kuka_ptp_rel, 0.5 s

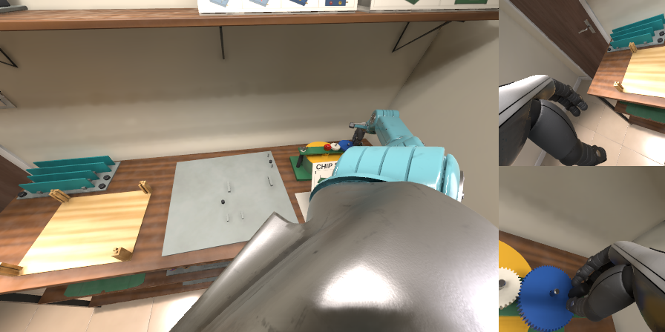R joints -28 58 56 44 49 -46 11, 104 -875 185, 1 -3 -100, 26 -96 3, 15, tips 14 31 124, 23 62 125, 4 60 125. L joints 47 71 -14 122 65 -102 45, 412 401 463, 0 0 -100, -97 -26 0, 60, tips 15 -9 125, 23 -84 126, 7 -85 126. Torso joints 498. Base. Head -49 48. Camera 74 -59 704, 45 -51 -74, -75 -66 0

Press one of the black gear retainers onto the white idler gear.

R: PTP_REL {A1 -2.50, A2 -0.01, A3 2.48, A4 2.87, A5 -0.34, A6 -2.17, A7 1.28}
R: SET_thumb({thumb_x 1.0, thumb_y 1.1, thumb_z -0.1})
R: SET_index({index_x 1.2, index_y -0.4, index_z 0.0})
R: SET_middle({middle_x 2.1, middle_y 1.3, middle_z -0.2})
L: PTP_REL {A1 -0.09, A2 0.07, A3 0.07, A4 0.01, A5 0.04, A6 0.06, A7 0.00}
L: GRIP(60.2)
